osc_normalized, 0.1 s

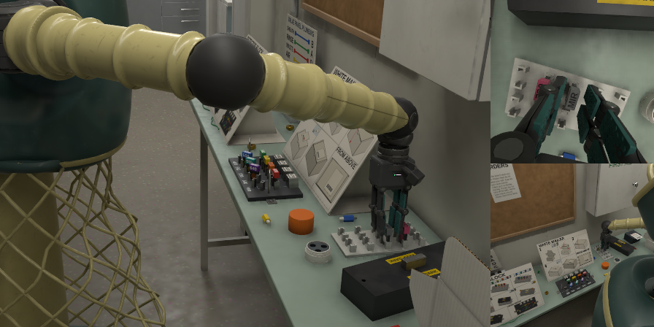R 823 -108 914, 3 -8 -100, -92 -39 0, 27. Camera 741 -1325 1532, -17 91 -38, 98 20 2

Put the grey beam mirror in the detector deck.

[0.006, -0.002, -0.009, 0.000, 0.000, 0.000, 0.51]
